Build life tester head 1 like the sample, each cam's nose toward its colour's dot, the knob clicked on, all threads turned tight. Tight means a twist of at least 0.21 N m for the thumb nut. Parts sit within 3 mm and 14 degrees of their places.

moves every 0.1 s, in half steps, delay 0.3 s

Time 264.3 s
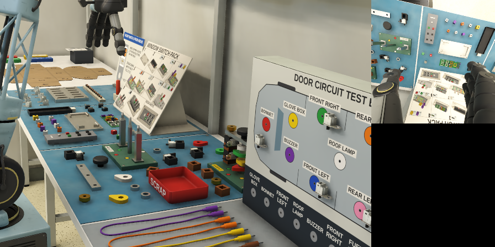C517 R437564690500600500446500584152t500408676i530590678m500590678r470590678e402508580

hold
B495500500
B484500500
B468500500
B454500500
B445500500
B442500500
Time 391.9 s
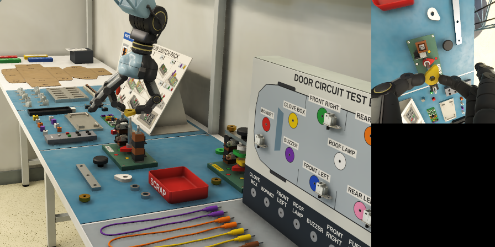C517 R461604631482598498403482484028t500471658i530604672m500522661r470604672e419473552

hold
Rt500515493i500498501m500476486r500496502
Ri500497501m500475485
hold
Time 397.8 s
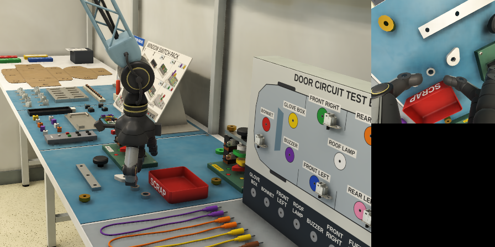C517 R472632572501599511508489599044t500465658i530624657m500532660r470625657e413467539

R500510500t500504500m500498500
R498522498t500507500m500495500
R498532498
R500530498t500505500m500495500
R500522500t500503500m500495500
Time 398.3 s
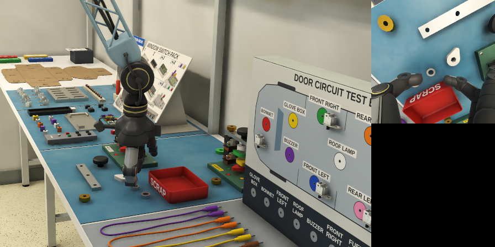C517 R472633572501599511508489599042t500466658i530625657m500532660r470625657e414468540

R500514500t500502500m500495500
R500506500t500502500m500495500
Rt500503500m500495500
Rt500503500m500495500
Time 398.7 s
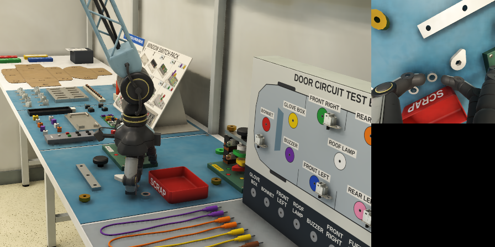C517 R471639572500599511508489599030t500472658i530625657m500526660r470625657e418470540

Rt500504500m500495500
Rt500504500m500495500
Rt500504500m500495500
Rt500502498m500496498
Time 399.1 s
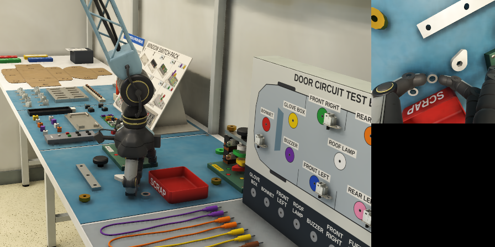C517 R472639572501599511508489599022t500475658i530625657m500520660r470625657e418470540

Rt500507496i500497503m500487493r500496503
Rt500512492i500493506m500480487r500492506
Rt500509494i500491508m500484491r500493506
Rt500512494i500492507m500482491r500492506
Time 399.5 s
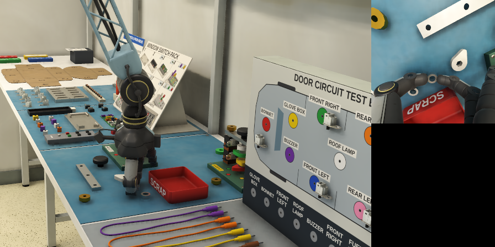C517 R472639572501599511508489599017t500477658i530624657m500517660r470625657e418470540

Ri500493505m500481490r500492506
R500500500i500494504r500492506
R500492500t500513494i500496503m500480489r500492505
R500478500t500513493i500493504m500479488r500492505
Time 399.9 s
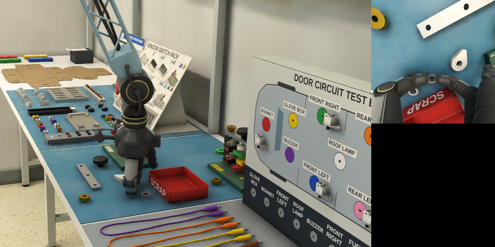C517 R472639572501599511508489599015t500478657i530616665m500516659r470616664e418470540

R500456500i500493504m500479487r500492505
R500434500500502500500t500514492i500496502m500478487r500492505
R498406508500506500500i500495503r500493504
R497388520498512500500i500494503r500496502
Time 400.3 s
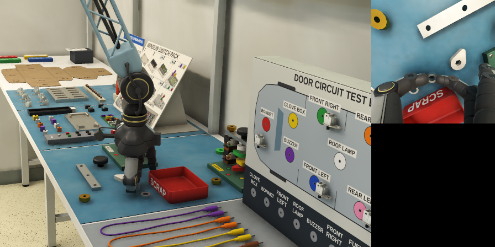C517 R472636572501599511508489599014t500478658i530608670m500515660r470606671e414468539

R492394548496528500500
R490416577496544500500i500496502r500498501
R486444593496552502500i500496502r500498501
R486466595496554502500
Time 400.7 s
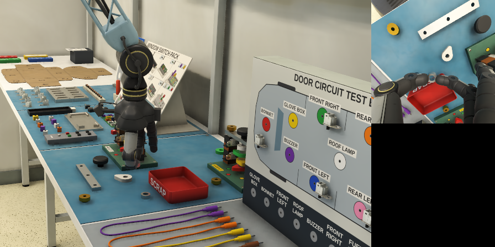C517 R471619574502599510512489599014t500478658i530603673m500515660r470599675e402461539

R488480595496556502500
R487490597496558502500
R485496599496558502500i500498501r500499500
R485500599496558504500
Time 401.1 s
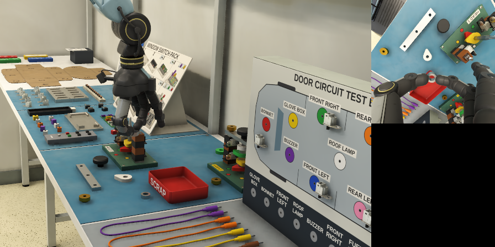C517 R468605593504600506550493586014t500478658i530597676m500515660r470597676e391458549

R487498603496560504500
R487498599498558504500r500498500
R488500581500548502500
R493500556500534502500
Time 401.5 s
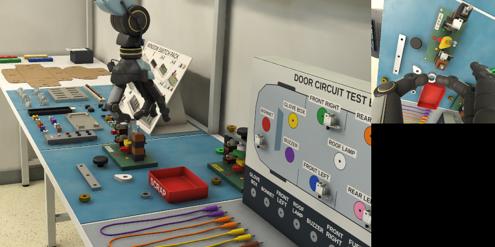C517 R465604614503600501581497558014t500478658i530596676m500515660r470596676e392461562

R496498536500522502500
R497500522500512500500
R498500508502506500500
hold
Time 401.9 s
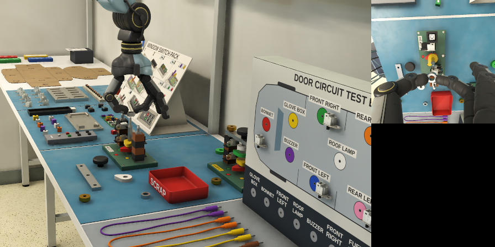C517 R463604629501600499595499530014t500478658i530595676m500515660r470594676e393464571

hold
R500500500
hold
hold
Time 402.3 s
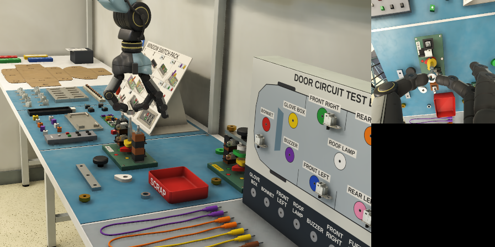C517 R463604631501600500597499526014t500478658i530595676m500515660r470594676e393464571

R498510502500500504500
R496522504500500506500
R498536504
R500540502
R500534500
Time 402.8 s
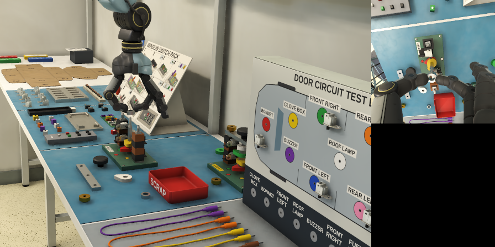C517 R462605632499600500597501526014t500478658i530595676m500515660r470594676e395465572

R500526500
R500524498
R500528498
R500540500
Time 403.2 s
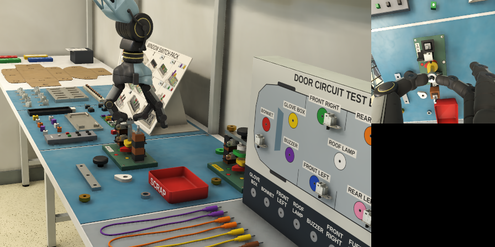C517 R462613632498600500597502526014t500478658i530595676m500515660r470594676e398468575

R498550500
R500544500
R500528500
R500512500
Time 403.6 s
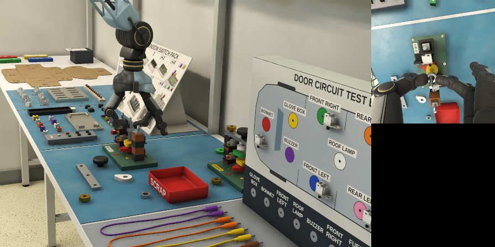C517 R462620632498600500597502526014t500478658i530595676m500515660r470594676e401471578

hold
hold
Rt500511494m500484491
R500496500t500504498m500494497
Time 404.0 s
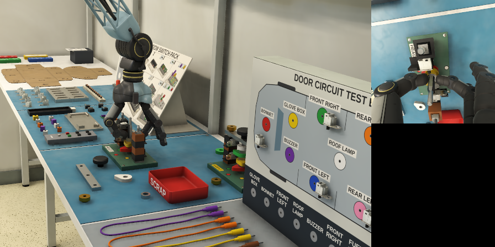C517 R462625632498600500597502526014t500478658i530595676m500515660r470594676e403472579

R500488500t500499500m500500501
R500478500m500501500
R500464500t500499500
R502450500500504500500t500498500m500502500
R516428503500518500500t500496500i500514492m500506500r500514493
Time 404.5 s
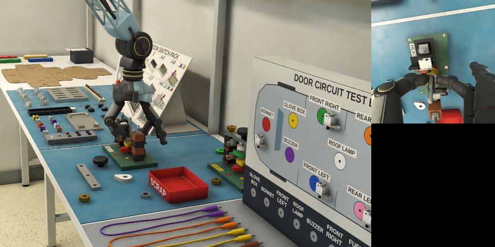C517 R462623632498600500597502526015t500477658i530595676m500515660r470594676e402471578

R536418508500538500500t500493500i500517491m500509500r500517491
R563448515500566500500t500491501i500517490m500512500r500521488
R585490522500590500500t500489499i500515489m500512500r500515490
R595526526498602500500t500489503i500512490m500513502r500512491
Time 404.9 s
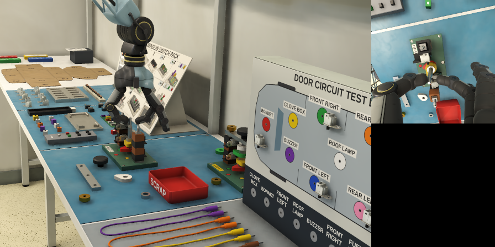C517 R466609633499600501599501513024t500472659i530605671m500520660r470604671e397468575

R595536526498602498500t500491506i500513489m500511506r500509493
R595540524498602498500t500495505i500512490r500507495
R595540526498602496500i500507494
R595542524498600496500i500505496
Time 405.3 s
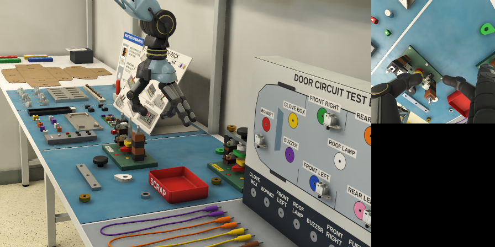C517 R484611638499600501585501447050t500462661i530618663m500535662r470620660e404476586

R591538526498598496500
R589538522500596498500
R587538522500594498500
R585536520500592498500
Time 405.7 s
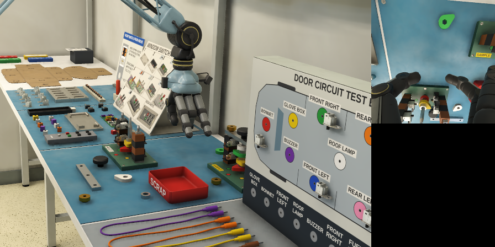C517 R504619643500600499527499404056t500459664i530624658m500538666r470625657e413493601

R585536522498590498500
R573532519500578498500
R557526513500560498500
R538514506500540498500
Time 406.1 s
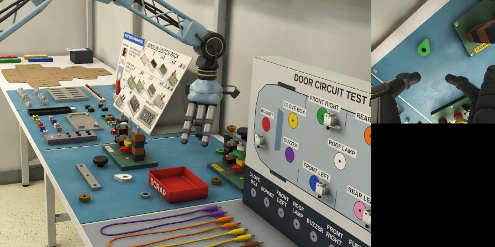C517 R522626648499600498461498408055t500460664i530623658m500538666r470625657e423512610

R524508505500526500500
R512504503502514500500
R504502502
hold
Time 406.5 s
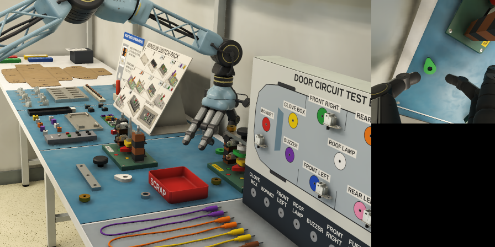C517 R531630650498600498433497426055t500460664i530623658m500538666r470624657e430524612

R500500500
hold
hold
hold
R502512498t500502497m500498497
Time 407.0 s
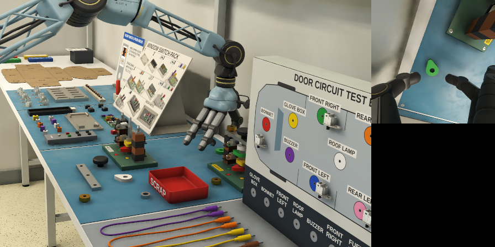C517 R531631650498600499431498428055t500460664i530623658m500538666r470624657e430524612

R504526496t500506494m500495494
R504538496
R504538498t500503496m500496497
R502530500m500496499
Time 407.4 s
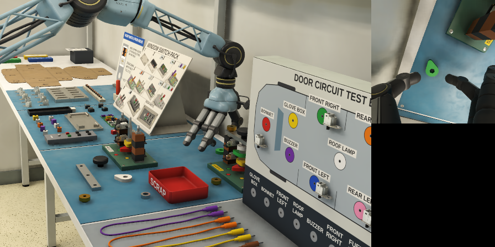C517 R532633650498600499431498428051t500462662i530623658m500536663r470624657e431526612

R500522500m500495500
Rt500501501m500495500
Rt500502501m500495500
Rt500503501m500495500
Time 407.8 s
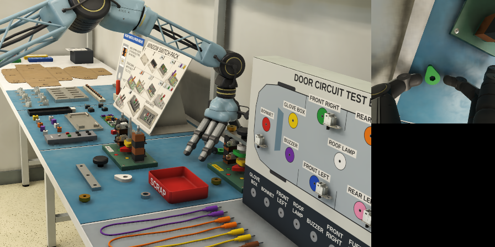C517 R532640650498600499431498428043t500465657i530623658m500531660r470624657e432529613

R500500500t500504500m500495500
Rt500506500m500495500
Rm500495500
Rt500502499i500501499m500496498
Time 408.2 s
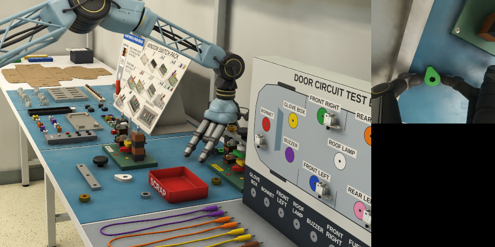C517 R532640650498600499431498428035t500467658i530623658m500525660r470624657e432529613

Rt500507496i500498502m500487493r500497503
Rt500513494i500494505m500479488r500493506
Rt500514493i500491507m500477487r500492506
Rt500515493i500491507m500477488r500492506
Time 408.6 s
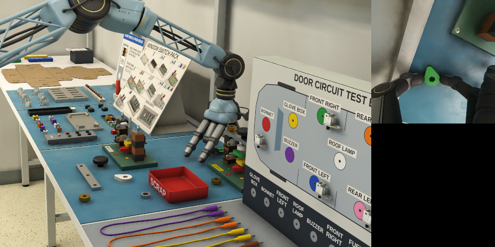C517 R532640650498600499431498428031t500469658i530622659m500523660r470624658e432529613

Ri500493505r500492506
R500502500t500515494i500495503r500492505
R500494500r500492505
R498482500500496500500i500498502r500492505
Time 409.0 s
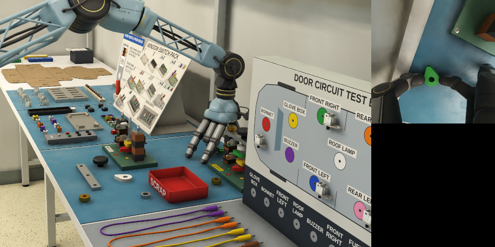C517 R532639650498600499431498428028t500470657i530612668m500522659r470615665e432529613

R488466497502484498500m500478489r500492505
R474454493502466498500r500492505
R453454488504444498500t500516492i500501499r500492504
R439466487504426498500i500499501
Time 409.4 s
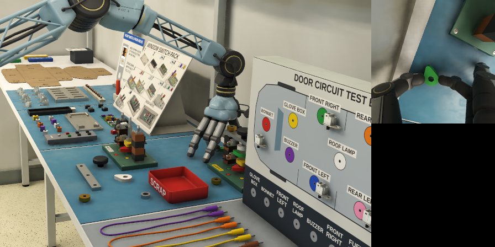C517 R531636649499600499434498425028t500470658i530607671m500521659r470605671e431526612

R431470483504416500500i500497501r500496502
R429470481504412500500i500497502r500496501
R429470479504410500500e466422458
R425468480504408502500i500496502
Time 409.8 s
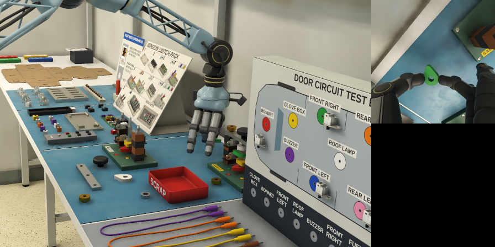C517 R520628647501600502478502403028t500470658i530607671m500521659r470597675e423508607

R425468482504406504500i500498501
R427468481504406504500
R427468479504406506500i500498501
R423468482504404506500
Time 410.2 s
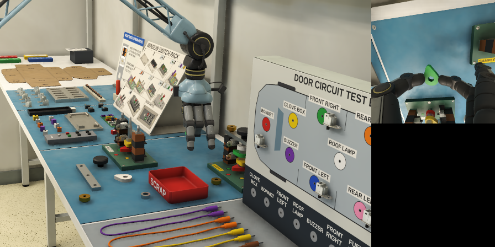C517 R504622643499600505543505410028t500470658i530602673m500521659r470594676e416492597

R423468482502402508500
R423468482502400508500
R421466482500398508500
R419466480498398508500
